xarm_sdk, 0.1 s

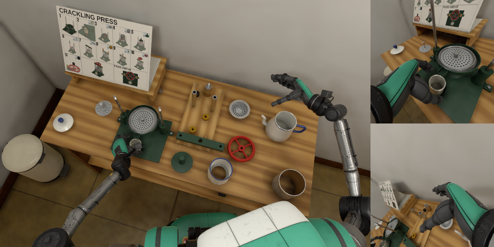R 589 -217 323, 16 89 -43, 98 -18 1, 96, tips 15 -12 123, 21 106 124, 4 106 125, -13 107 122, -28 104 102. L 486 357 71, 32 -35 -88, -76 -65 -2, 78, tips 15 0 125, 24 -93 125, 6 -95 125, -10 -40 66, -21 -39 60. Base. Camera 92 147 1202, 39 -2 -92, -5 -100 0
right.set_servo_cartesian([588.9, -217.3, 323.4, 179.2, -64.7, 80.6])
right.set_gripper_position(850)
right.move_thumb(15.0, -12.1, 123.1)
right.move_index(21.1, 105.7, 124.2)
right.move_middle(4.0, 106.3, 125.3)
right.move_ring(-12.5, 106.7, 121.6)
right.move_little(-28.1, 104.4, 102.2)
left.set_servo_cartesian([486.4, 356.8, 71.2, -178.8, -28.4, -50.0])
left.set_gripper_position(693)
left.move_thumb(14.9, -0.3, 124.5)
left.move_index(23.8, -92.6, 125.5)
left.move_middle(5.8, -94.7, 124.9)
left.move_ring(-9.6, -40.3, 66.4)
left.move_little(-21.2, -38.5, 59.7)
base.move(0.0, 0.0, 0.0)

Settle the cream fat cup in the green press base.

right.set_servo_cartesian([589.0, -217.7, 323.7, 179.1, -64.7, 80.6])
left.set_servo_cartesian([489.3, 352.6, 56.8, -178.9, -28.3, -49.9])
left.set_gripper_position(558)
left.move_thumb(15.9, -18.3, 124.5)
left.move_index(22.8, -85.6, 126.5)
left.move_middle(5.8, -85.7, 124.9)
left.move_ring(-9.6, -40.3, 63.4)
left.move_little(-21.3, -39.5, 57.7)
